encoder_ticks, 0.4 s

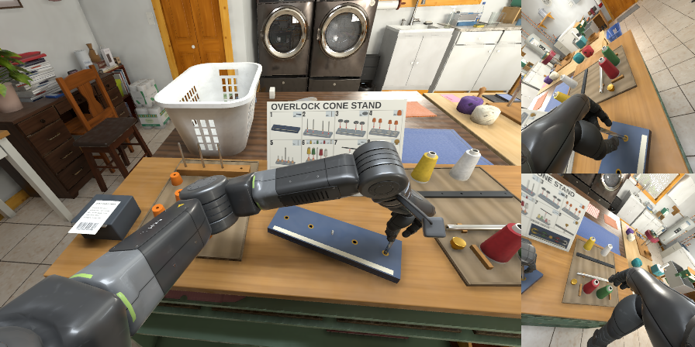R joints 109 66 -69 110 -99 93 -138, 468 -315 1116, 0 0 -100, 100 0 0, 96, tips 15 -12 123, 21 106 124, 4 106 125, -13 107 122, -28 104 102. L joints 76 11 -66 93 55 -75 23, 502 -95 918, 2 -1 -100, -64 77 -2, 10, tips 15 -29 125, 15 -64 125, 6 -44 71, -10 -40 66, -21 -39 60. Torso joints 239. Base. Head 25 35. Camera 117 36 1338, 69 35 -63, 43 -90 -4
3293,2802,1259,3299,925,3101,477,96,15,-12,123,21,106,124,4,106,125,-13,107,122,-28,104,102,2910,2175,1297,3102,2677,1194,2312,10,15,-29,125,15,-64,125,6,-44,71,-10,-40,66,-21,-39,60,239,0,0,2048,2336,2442

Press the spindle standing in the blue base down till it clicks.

3293,2800,1259,3297,925,3102,476,96,15,-12,123,21,106,124,4,106,125,-13,107,122,-28,104,102,2896,2176,1289,3098,2669,1203,2310,10,15,-29,125,15,-65,125,6,-44,74,-10,-40,66,-21,-39,60,238,0,0,2048,2336,2442
